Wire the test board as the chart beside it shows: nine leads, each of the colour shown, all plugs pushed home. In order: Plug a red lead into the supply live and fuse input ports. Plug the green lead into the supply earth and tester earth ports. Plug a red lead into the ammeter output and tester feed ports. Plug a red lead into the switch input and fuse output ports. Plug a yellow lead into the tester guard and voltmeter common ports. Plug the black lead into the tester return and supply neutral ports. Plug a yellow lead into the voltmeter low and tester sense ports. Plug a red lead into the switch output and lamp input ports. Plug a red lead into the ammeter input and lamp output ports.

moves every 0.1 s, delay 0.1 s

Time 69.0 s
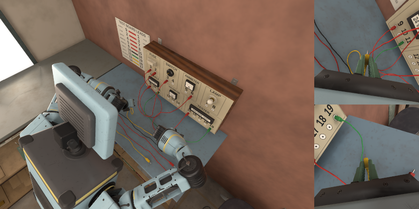C553 R539756366560579514506513401012e536675297 L458743426522580556596472502012e382680433

R513496512502487500500e506504485 L542510465500512495500e536507491
R513494513503487500500e508509482 L542509465500512495500e537509488
R513496513503487500500 L542510464500512495500e537510486
R513496513503486500500 L542509465501512495500e535510485
R513495513502486500500 L541509472501512496500e528511487
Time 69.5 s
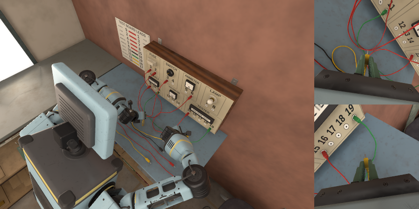C553 R547753373554578533530518406012e539677289 L482749406541577549591464481012e403684427

R512496513502487500500 L540507481500513495500e522510488
R512497514503487500500 L539505496500513495500e511508494
R511499515503487500500 L539503511500512495500e503508499
R511498515503487500500 L539500525500512495500e498507502
R510501515502487500500 L537500535500512496500e495506504
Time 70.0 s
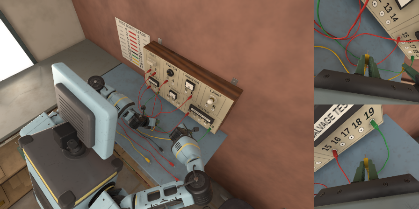C553 R553751381544576549553523418012e541678284 L504752399557572539581457460012e413689422

R511500515502488500500 L535499539501512496500e496506503
R511499515502490500500e501508501 L534499537501511495500e500506500
R511500514502492500500e502512501 L530499533500509496500e503506498
R511501513501494500500e501509504 L526499529500508497500e507505496
R510500512501496500500 L520499524500505498500e507503495
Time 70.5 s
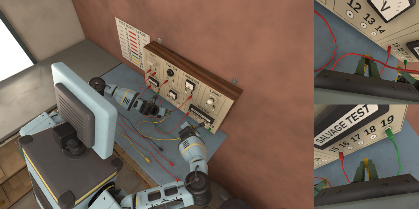C553 R559751389532574559568525432012e541682285 L523752417569567526568451445012e414692422

R508499510501497500500 L514498518500503498500e506502496
R506500507 L509499511
R504500504500499500500 L505500507501501500500
hold
L500500502
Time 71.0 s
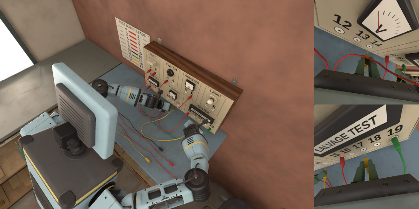C553 R563752394529573562572526435012e541684288 L531752425573565522563450441012e417694420

hold
L500500500
hold
R500500500
R501499502 L502499501499500499500
